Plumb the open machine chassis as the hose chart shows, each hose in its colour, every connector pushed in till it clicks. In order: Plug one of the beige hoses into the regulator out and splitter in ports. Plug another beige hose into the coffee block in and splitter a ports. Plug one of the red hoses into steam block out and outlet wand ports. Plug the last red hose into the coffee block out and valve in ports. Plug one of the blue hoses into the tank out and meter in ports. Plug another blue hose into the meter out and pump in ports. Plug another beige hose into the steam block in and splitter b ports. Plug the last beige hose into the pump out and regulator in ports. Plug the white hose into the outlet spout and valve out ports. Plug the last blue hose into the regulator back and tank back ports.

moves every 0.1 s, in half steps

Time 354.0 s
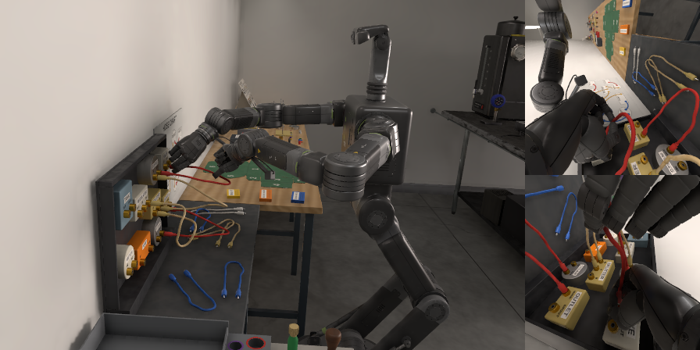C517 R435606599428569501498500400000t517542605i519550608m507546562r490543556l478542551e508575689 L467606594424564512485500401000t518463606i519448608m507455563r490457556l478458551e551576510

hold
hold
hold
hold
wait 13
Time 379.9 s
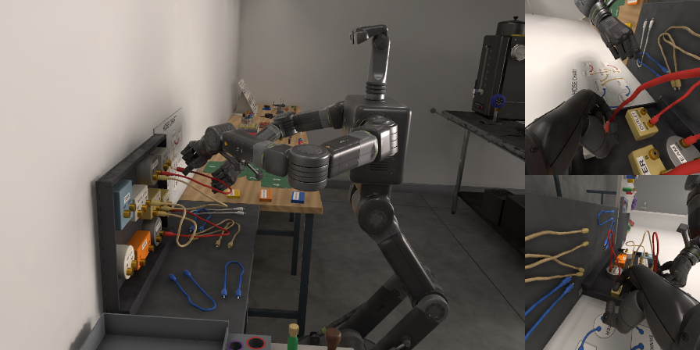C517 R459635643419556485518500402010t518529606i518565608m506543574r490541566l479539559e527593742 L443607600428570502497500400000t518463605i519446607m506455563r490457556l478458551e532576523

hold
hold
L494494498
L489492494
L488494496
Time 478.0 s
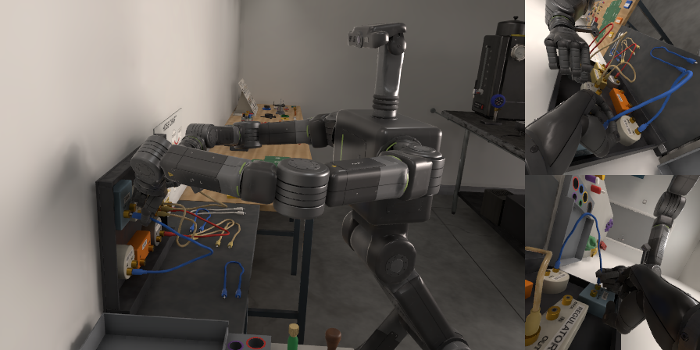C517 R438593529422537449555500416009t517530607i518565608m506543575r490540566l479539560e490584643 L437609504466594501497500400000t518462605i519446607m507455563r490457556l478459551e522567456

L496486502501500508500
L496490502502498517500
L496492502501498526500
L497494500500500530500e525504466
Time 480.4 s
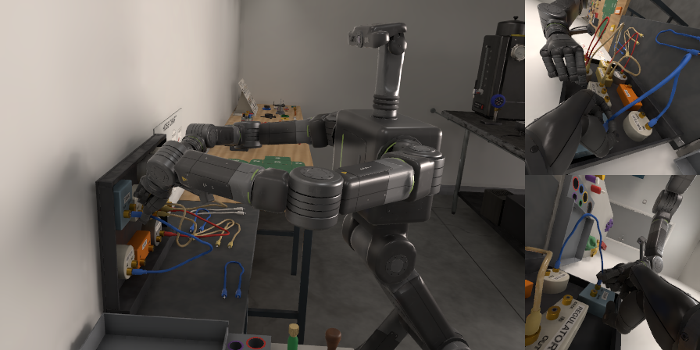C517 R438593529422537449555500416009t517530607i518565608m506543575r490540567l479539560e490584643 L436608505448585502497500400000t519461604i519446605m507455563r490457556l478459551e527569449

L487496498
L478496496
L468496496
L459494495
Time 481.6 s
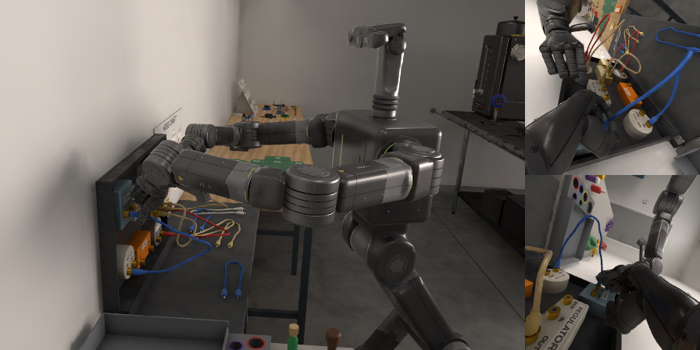C517 R438593529422537449555500416009t517530607i518565608m506543575r490540567l479539560e490585643 L434608504449586501498500400000t519461603i519446605m507455563r490457556l478459551e526568450

hold
hold
Lt501482491i503516491m500500501r500501501l500500501
Lt500493497i501505497m500501505r500502503l501501503
Lt499506502i499492502m500502508r500501505l501502507
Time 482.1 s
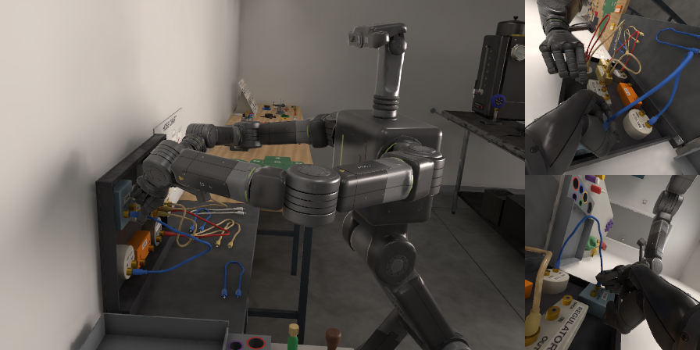C517 R438593529422537449555500416009t517530607i518565608m506543575r490540567l479539560e490584643 L434608504449586501498500400000t519461604i519446605m507456565r490458557l478459552e526568451

Lt499511504i498487502m499500506r500501505l500501504
Lt498514505i498486503m500500502
Lt499508501i499493501m500500504r500500502l500500502
Lt499502499i499499500r500500502
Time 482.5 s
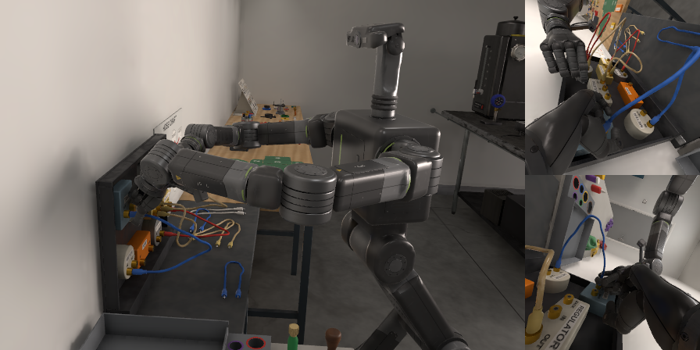C517 R437593529422537449555500416009t517530607i518565608m506543575r490540567l479539560e490584644 L433608505449586501498500400014t517474608i517433608m507456571r490459562l478460557e526568451

Li500501500r500500502
R513504502 L506494499r500500502l501500501
R532514507 L511490498l501500501
R555526513501500498500 L514484498
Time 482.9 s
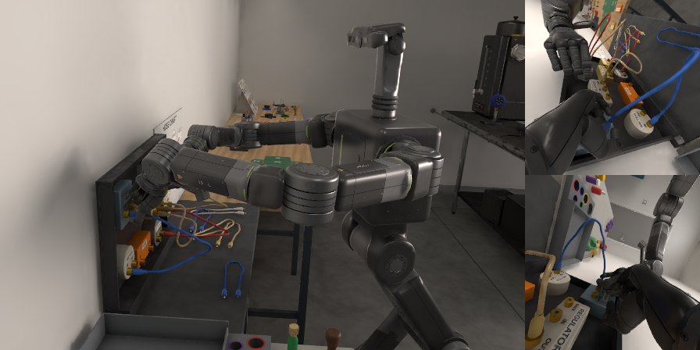C517 R440595530422537449555500416009t517530607i518565608m506543575r490540567l479539560e491585645 L434607504449586501498500400013t517473606i517433608m507457574r490459565l479460559e526567450

R574534518504502495500 L514478501r500501501l500501501
R585544523505504494500 L513474502500502503500
R589548524506504492500 L512470501499504504500r500501501
R588552525506506489500 L517470498500506507500
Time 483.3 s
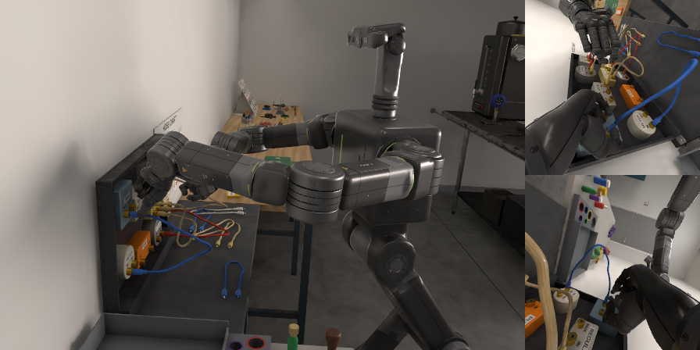C517 R457604534423542452553500415009t517530607i518565608m506543575r490540567l479539560e496591652 L436602504447585501497500400013t517473606i517433608m507457574r490460566l478461560e528565448

R584552528506506489500 L527472500501506508500
R582556531506506489500 L537480497502506511500
R579558534508506489500 L541486495502508511500
R574562538508508486500 L539498491502508511500e534506468
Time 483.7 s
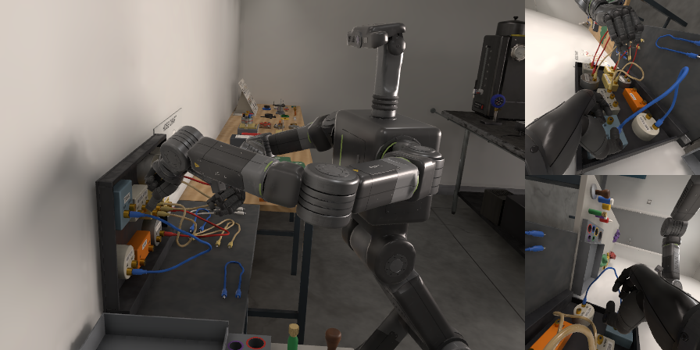C517 R473616541425550457549500413009t517530607i518565608m506543575r490540567l479539560e504599658 L442598504441581504492500400013t517473606i517433608m507457574r490460566l478461560e534565443

R567566540508508486500 L537506487502508511500
R557572547507508488500 L535512483500508513500
R545576553507508488500 L533514482500510513500
R533578559507508488500 L531518481502510511500
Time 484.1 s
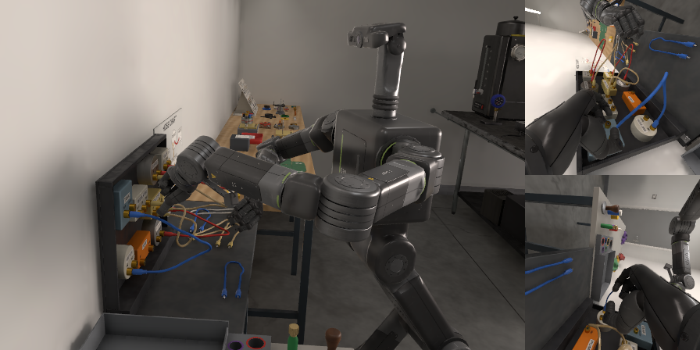C517 R485631551427559464544500410009t517530607i518565608m506543575r490540567l479539560e514604666 L449600501435575509486499401013t517473606i517433608m506457574r490460566l478461560e541568436

R519578561507506488500 L531518481503508510500
R507580565507506488500 L530518480503506510500
R499580569506506489500 L527518480501506508500
R491566573504506491500 L522516484501504506500
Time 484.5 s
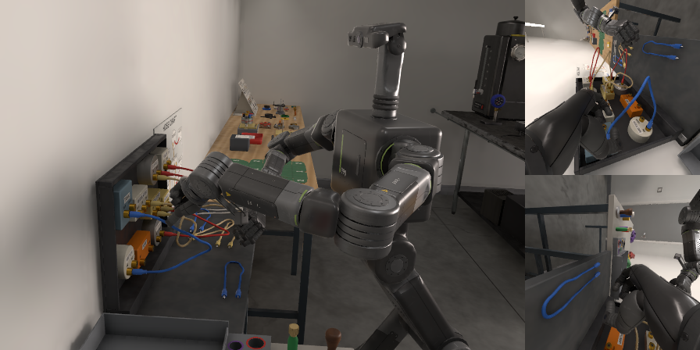C517 R488648564431566470540500408009t517530607i518565608m506543575r490540567l479539560e524601675 L455604497430571513481500402013t517473606i517433608m506457574r490460566l478461560e548573431

R477546575503504492500 L520514487
R471538563502502494500 L517512488
R475540541502502497500 L514510488
R487534518 L509506492
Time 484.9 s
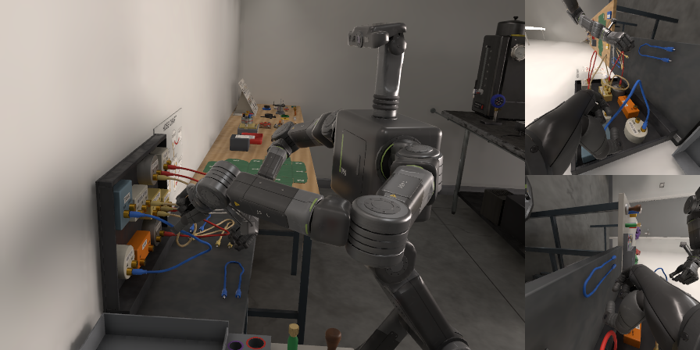C517 R483658577433569473538500407009t517530607i518565608m506543575r490540567l479539560e527593680 L458606495430570514481500402013t517473606i517433608m506457574r490460566l478461560e553575429

R496516505
R500502500500500500500
hold
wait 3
R498496499
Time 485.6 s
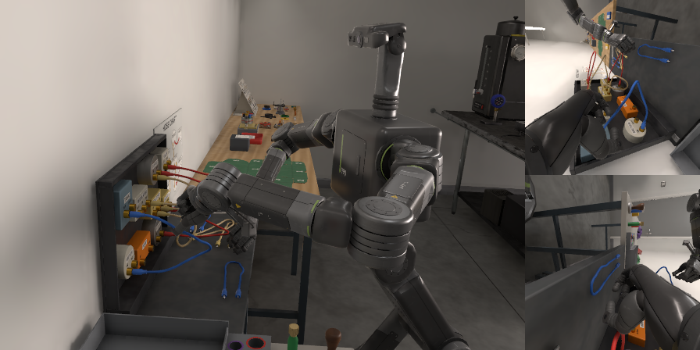C517 R482660578433570473538500407009t517530607i518565608m506543575r490540567l479539560e527594679 L458607494430570514481500402013t517473606i517433608m506457574r490460566l478461560e553575429

hold
hold
hold
R503510502502504494500
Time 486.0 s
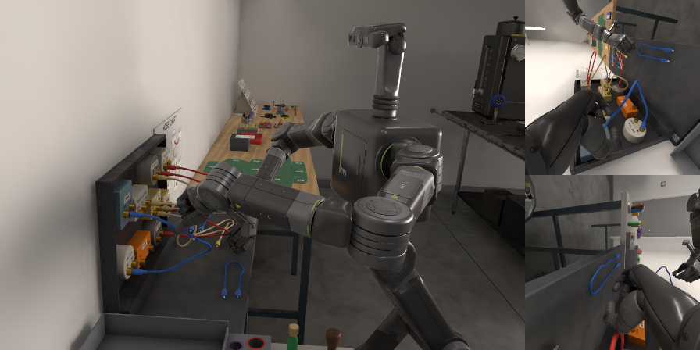C517 R482660578434570473537500407009t517530607i518565608m506543575r490540567l479539560e527594679 L458607494430570514481500402013t517473606i517433608m507457574r490460566l478461560e553575429

R506522505504508488500
R506526505506514482500
R504524501507516478500
R503520500507518478500
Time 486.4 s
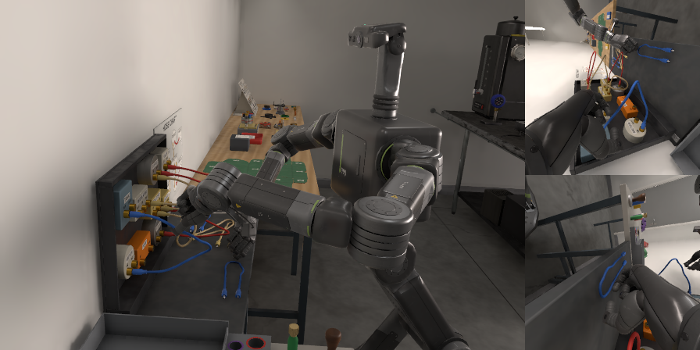C517 R483666579442579483528500404009t517530607i518565608m506543575r490540567l479539560e526597678 L458607494430570514481500402013t517473606i517433608m507457574r490460566l478461560e553575429

R500520500507518478500
R500518500505514479500
R500514500505510484500
R500512500503508490500
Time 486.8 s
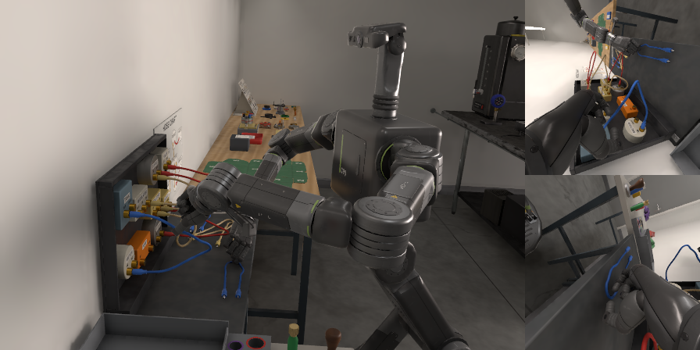C517 R483670579452587491519500402009t517530607i518565608m506543575r490540567l479539560e524599675 L458607494430570514481500402013t517473606i517433608m506457574r490460566l478461560e553575429

R500510500500506493500
R502510501501504496500
R503510500
hold
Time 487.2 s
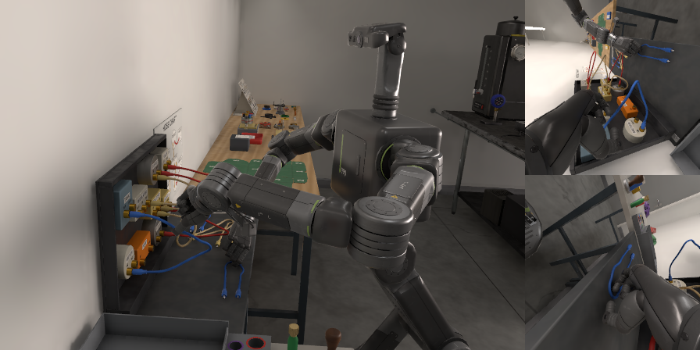C517 R483672579454588492516500401009t517530606i518564608m506543575r490540567l479539560e524601674 L458607494430570514481500402013t517473606i517433608m506457574r490460566l478461560e553575429

R502504501
Ri500501500
hold
hold
Rt500505500i500496501
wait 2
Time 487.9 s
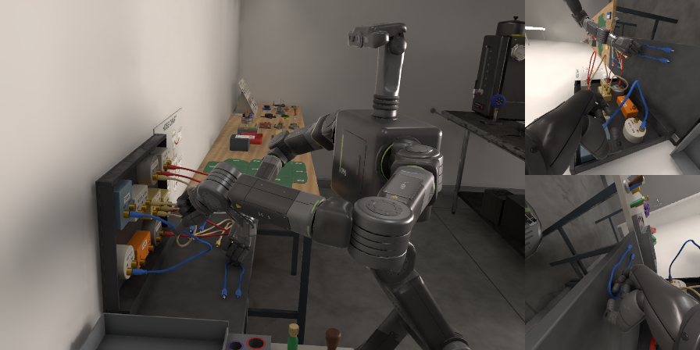C517 R483672579454588492516500401004t517534606i518562608m506543575r490540567l479539560e523601674 L459607494430570514481500402013t517473606i517433608m506457574r490460566l478461560e553575429

Ri500495500
Rt500501500
Rt500501500i500495500
Rt500502500i500496501
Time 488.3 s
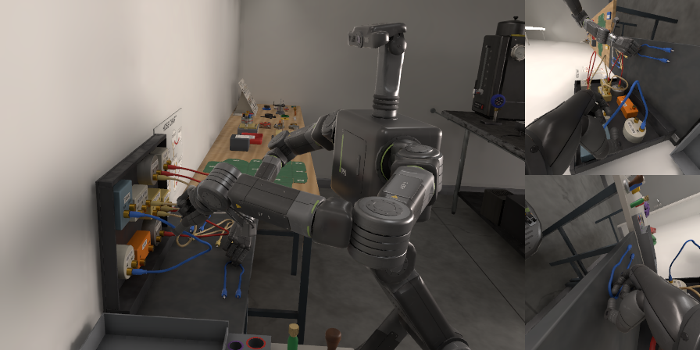C517 R483672579454588492516500401000t517536606i519557607m506543575r490540567l479539560e524601674 L459607494430570514481500402013t517473606i517433608m506457574r490460566l478461560e553575429

Rt500502500i500496501
Rt500503500i500496501
Ri500496500
Rt500503500i500496500
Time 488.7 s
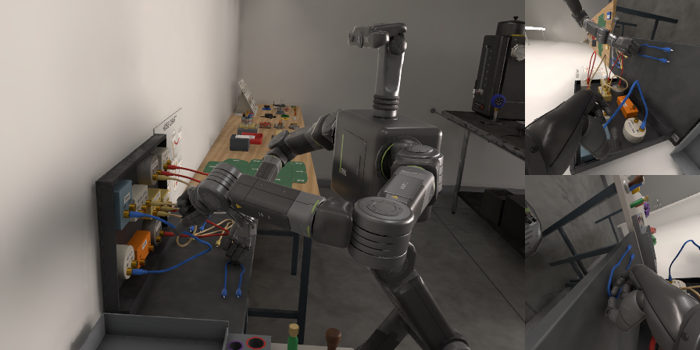C517 R483672579454588492516500401000t517538607i519554608m506543575r490540567l479539560e524601674 L459607494430570514481500402013t517473606i517433608m506457574r490460566l478461560e553575429

Rt501504500i501496500
Ri501496500
Rt500501499i500499500
Rt501507496i501493496m500500498r500500498l500500498 L500500500
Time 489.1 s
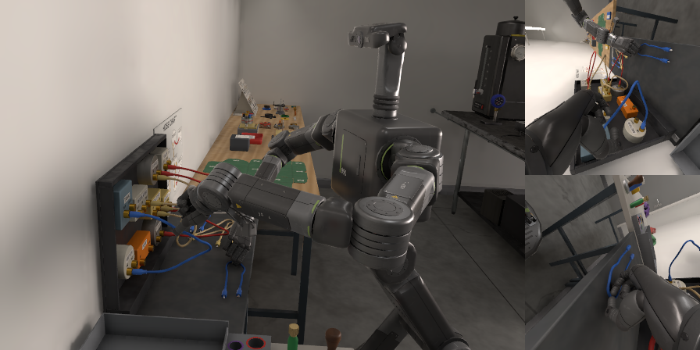C517 R483671579454588492516500401000t517538607i519554608m506543575r490540566l479539560e524601674 L459607494430570514481500402013t517473606i517433608m506457574r490460566l478461560e553575429

Rt502513492i502488493m500500497r500500497
Rt502517489i503485490m500500497r500500497l500500497
Rm500500497r500500497
R500498503m500500497r500500497l501500498
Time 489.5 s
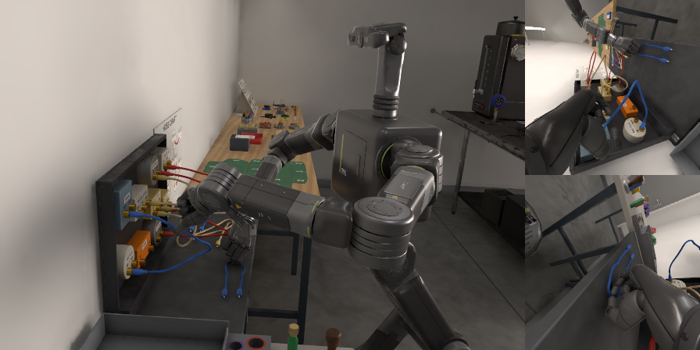C517 R483672579454588492516500401000t517539607i519554608m506544571r490540563l479539557e523601674 L459607494430570514481500402013t517473606i517433608m507457574r490460566l478461560e553575429

R500486500m500500497r500500497l501501498
R500470493m500500497r500500497l501501498
R502456484500502500500t502512493i502488493m500500497r500500497l500500498
R502444474500508497500t501508496i501492496m500500497l500500498
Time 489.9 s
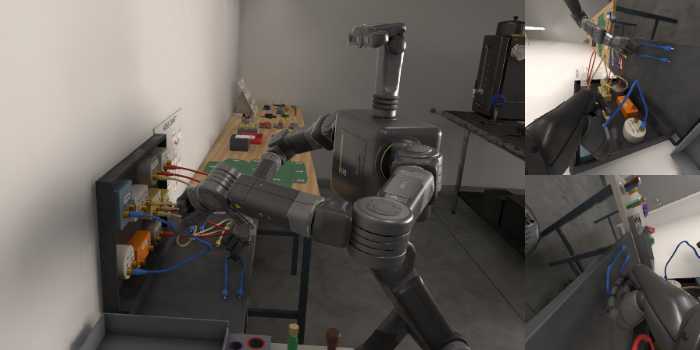C517 R483667577454588493516500401000t517539607i519554608m506544567r490540560l479540554e523600675 L458607494430570514481500402013t517473606i517433608m506457574r490460566l478461560e553575429

R501432461498514496500m500500497r500501497l500500498
R501424451496518495500m500500497l500501498
R502424444496522492500m500501498
R501424441494524491500r500501499l500501499
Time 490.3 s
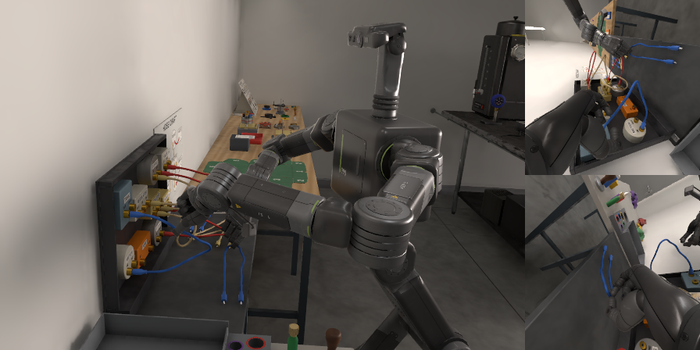C517 R484651567458591497501497400000t517538607i519554608m506544563r490541557l478541552e518603670 L458607494430570514481500402013t517473606i517433608m506457574r490460566l478461560e553575429

R501426438494526491500m500501499
R501426438494528491500r499502499
R502428437494528491500
R504430438493528492500e443514416
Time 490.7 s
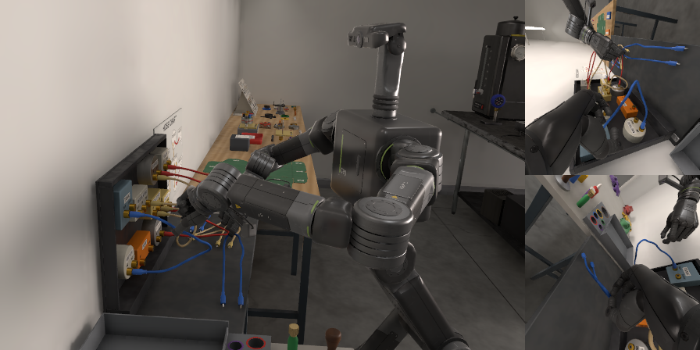C517 R484636554464593501482493402000t517538607i519553608m506545563r490543556l478542551e508609656 L458607494430570514481500402013t517473606i517433608m506457574r490460566l478461560e553575429

R503430435493528492500
R503430435493526492500
R503430435492522494500
R502434440494518495500
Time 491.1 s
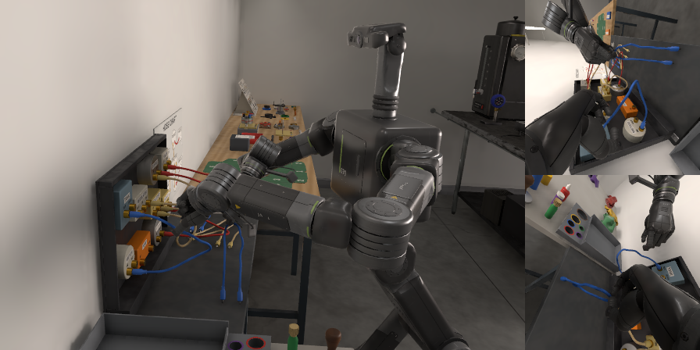C517 R484622540469595502464490407000t517538607i519553608m506545563r490543556l478542551e497609636 L458607494430570514481500402013t517473606i517433608m506457574r490460566l478461560e553575429

R502444447497512498500
R504454458498506499500
R504466468
R503476480
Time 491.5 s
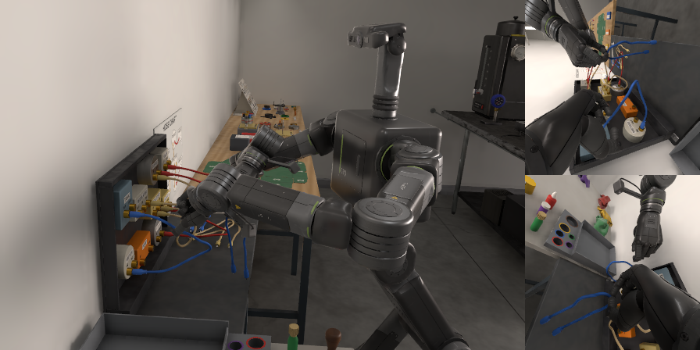C517 R485614532470595502460490409000t517538607i519553608m506545563r490543556l478542551e491606622 L458607494430570514481500402013t517473606i517433608m506457574r490460566l478461560e553575429

hold
hold
hold
hold
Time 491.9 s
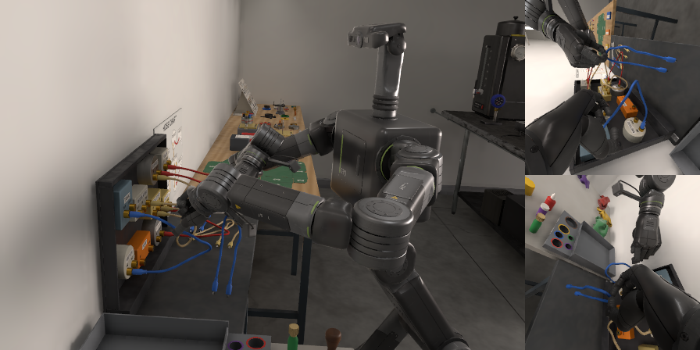C517 R485613531470595502460489409000t517538607i519553608m506545563r490543556l478542551e491605620 L458607494430570514481500402013t517473606i517433608m507457574r490460566l478461560e553575429

hold
R501498506
R502498507
hold
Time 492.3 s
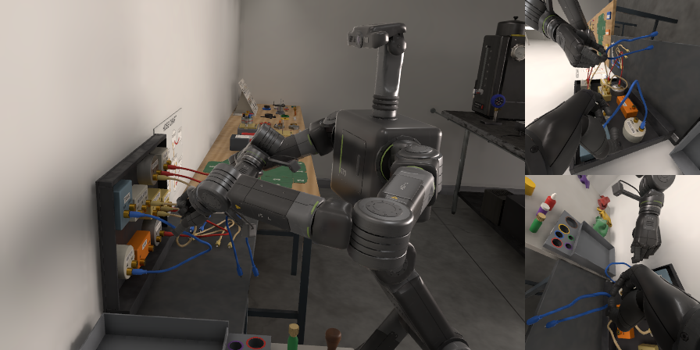C517 R485613532470595502460489409000t517538607i519553609m506545563r490543556l478542551e491605620 L458607494430570514481500402013t517473606i517433608m506457574r490460566l478461560e553575429

hold
hold
hold
hold
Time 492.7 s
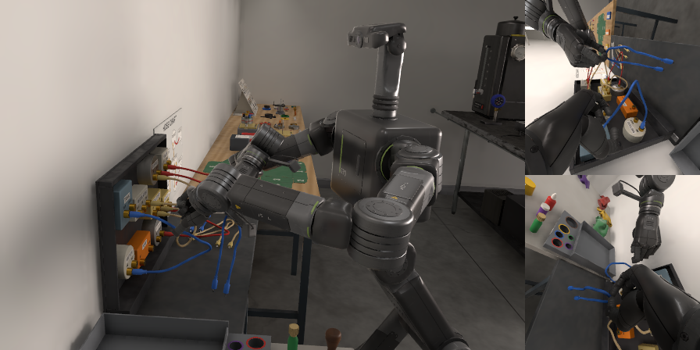C517 R485613532470595502460489409000t517538607i519553608m506545563r490543556l478542551e491605621 L458607494430570514481500402013t517473606i517433608m506457574r490460566l478461560e553575429

hold
hold
hold
hold
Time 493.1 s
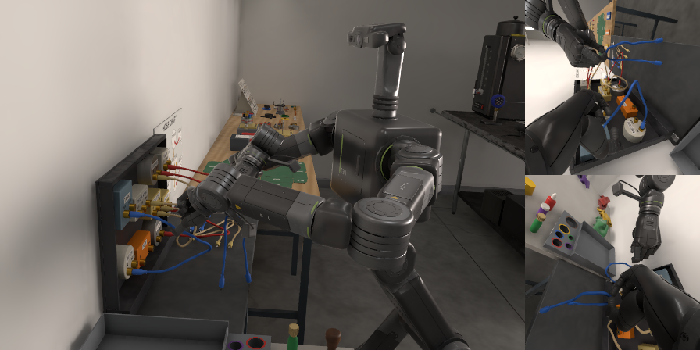C517 R485613532470595502460489409000t517538607i519553609m506545563r490543556l478542551e491605621 L458607494430570514481500402013t517473606i517433608m507457574r490460566l478461560e553575429

hold
hold
hold
hold
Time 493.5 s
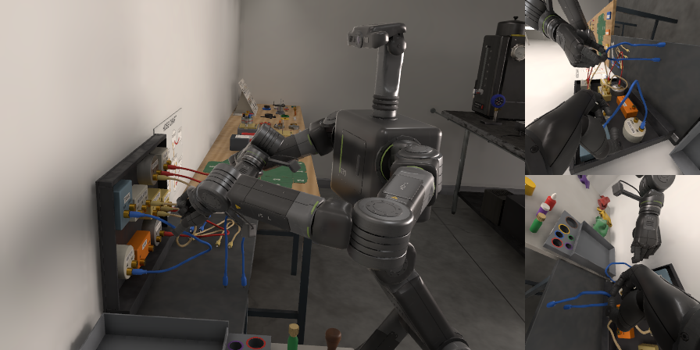C517 R485613532470595502460489409000t517538607i519553609m506545563r490543556l478542551e491605621 L458607494430570514481500402013t517473606i517433608m506457574r490460566l478461560e553575429

hold
hold
hold
hold
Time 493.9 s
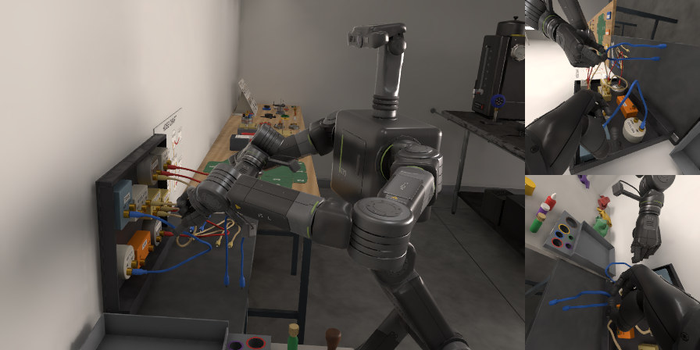C517 R485613532470595502460489409000t517538607i519553609m506545563r490543556l478542551e491605621 L458607494430570514481500402013t517473606i517433608m506457574r490460566l478461560e553575429

hold
hold
hold
hold
hold
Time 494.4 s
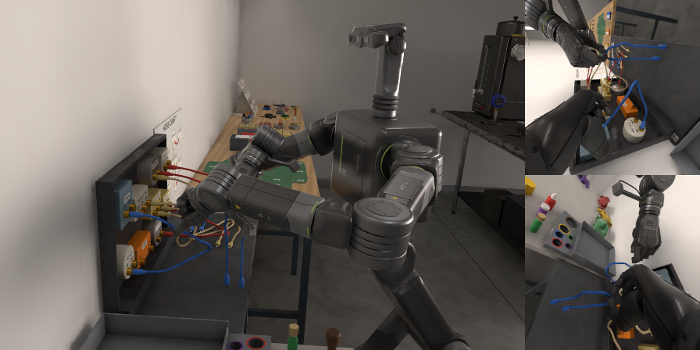C517 R485613532470595502460489409000t517538607i519553609m506545563r490543556l478542551e491605621 L458607494430570514481500402013t517473606i517433608m506457574r490460566l478461560e553575429

hold
R502498501e489472512
Re478442526
Re476426529
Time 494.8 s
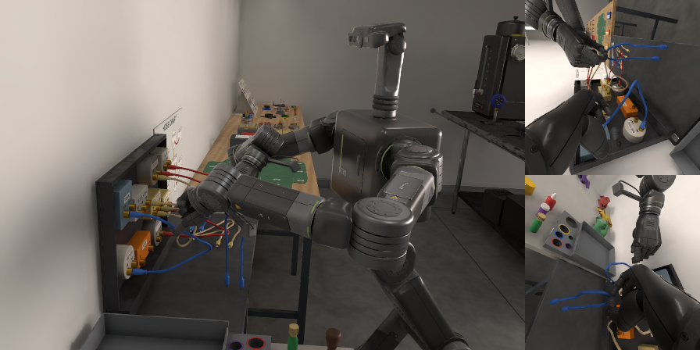C517 R485613531470595502460489409000t517538607i519553609m506545563r490543556l478542551e489600623 L458607494430570514481500402013t517473606i517433608m507457574r490460566l478461560e553575429

Re479422525
Re482420521
Re485416516
Re489418514
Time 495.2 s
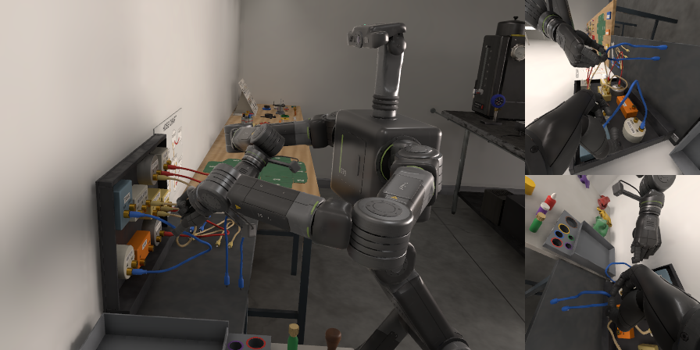C517 R485613532470595502460489409000t517538607i519553609m506545563r490543556l478542551e485583627 L458607494430570514481500402013t517473606i517433608m507457574r490460566l478461560e553575429

Rt502510494i502491494e494420508
Rt502509495i502492495e497420508
Re499436504
hold
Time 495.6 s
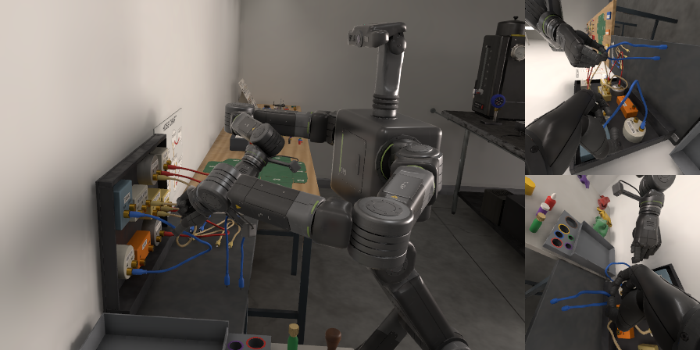C517 R485613532470595502460489409000t518538607i521553609m506545563r490543556l478542551e484568629 L458607494430570514481500402013t517473606i517433608m506457574r490460566l478461560e553575429

hold
hold
hold
hold
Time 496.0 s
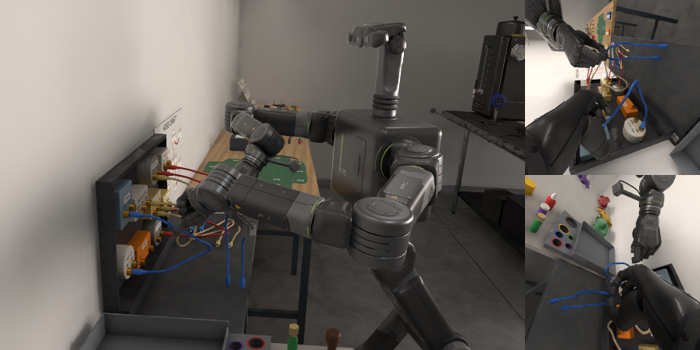C517 R485613532470595502460489409000t518538607i521553609m506545563r490543556l478542551e484567629 L458607494430570514481500402013t517473606i517433608m506457574r490460566l478461560e553575429

R486498502498502499500
R470498500497506498500
R463498500495514496500
R466498499494522495500
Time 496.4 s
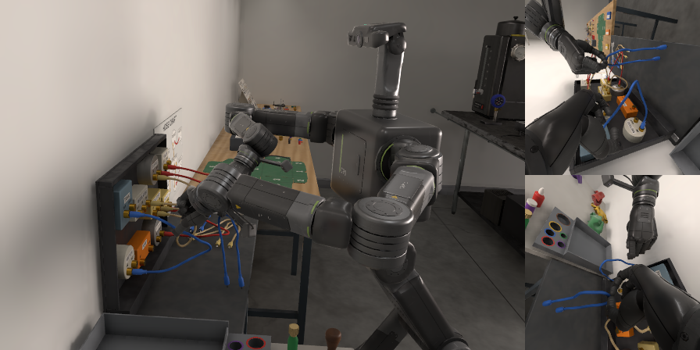C517 R479613531472596502454488412000t518538607i521553609m506545563r490543556l478542551e484568629 L458607494430570514481500402013t517473606i517433608m506457574r490460566l478461560e553575429

R468498499491526496500
R473498500488528496500e499506492
R476498499488530496500
R476498502488530496500
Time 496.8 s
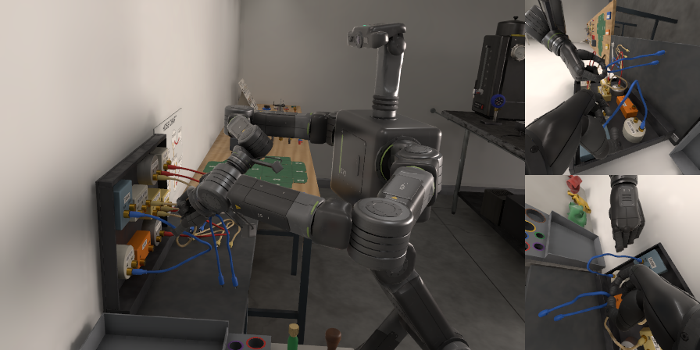C517 R473613531475597500439484423000t518538607i521553609m506545563r490543556l478542551e484569628 L458607494430570514481500402013t517473606i517433608m506457574r490460566l478461560e553575429

R477498501488530496500
R479500502488530496500
R479498502488528499500
R479498502488528499500
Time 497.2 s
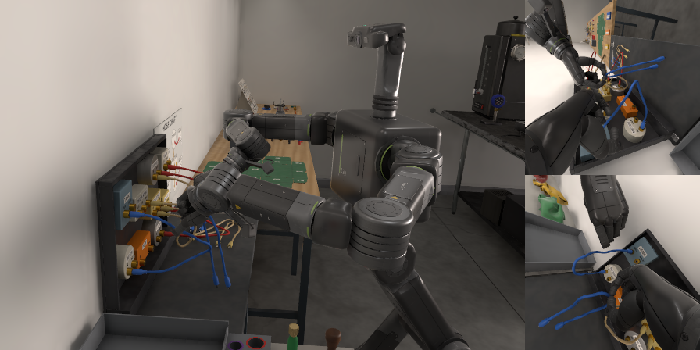C517 R468613530477597496422479441000t518538607i521553609m506545563r490543556l478542551e483572626 L458607494430570514481500402013t517473606i517433608m506457574r490460566l478461560e553575429

R480500500488530499500
R480500500487530500500
R478500499486528502500e499508482
R477500501486530502500
